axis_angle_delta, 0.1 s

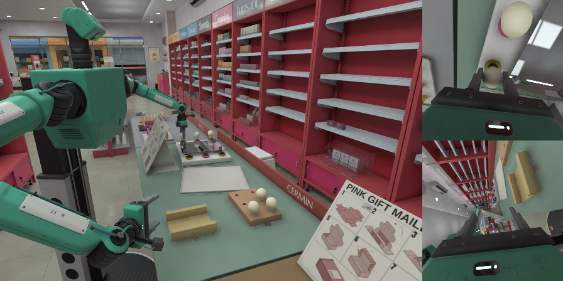R 413 -350 183, 22 96 -16, 0 -16 -99, 74. L 284 750 87, 0 0 -100, 45 -89 0, 44. Base. Camera 647 -1004 618, -8 95 -30, 100 8 -2

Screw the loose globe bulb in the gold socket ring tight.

right position: 0.0 0.0 0.0; rotation: 0.98 -0.22 0.01 0.1
left position: 0.0 0.1 0.1; rotation: 0.00 -0.02 -1.00 26.8; gripper: 3.9
base: 0.0 0.0 0.0
